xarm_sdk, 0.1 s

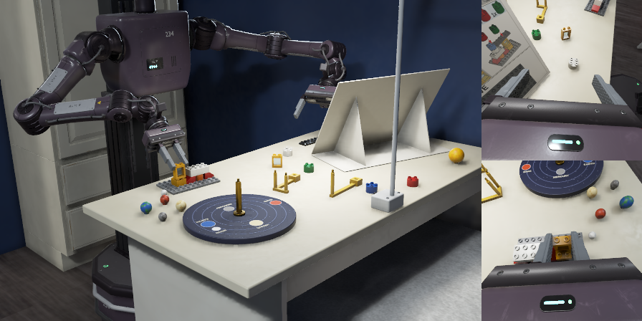R 524 -241 71, 78 -7 -63, -11 -99 -2, 31. L 556 297 113, 21 -79 -57, -97 -26 0, 110. Base. Camera 1848 -1189 604, -71 63 -31, 67 74 -3
right.set_servo_cartesian([524.4, -241.0, 70.6, -178.4, -51.1, -7.5])
right.set_gripper_position(238)
left.set_servo_cartesian([556.2, 296.7, 113.1, -179.6, -55.1, -75.4])
left.set_gripper_position(850)
base.move(0.0, 0.0, 0.0)

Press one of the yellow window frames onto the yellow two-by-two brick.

right.set_servo_cartesian([522.8, -240.7, 58.0, -179.3, -49.4, -6.3])
right.set_gripper_position(2)
left.set_servo_cartesian([556.8, 296.5, 112.9, -179.9, -55.0, -75.2])
base.move(0.2, 0.0, 0.0)
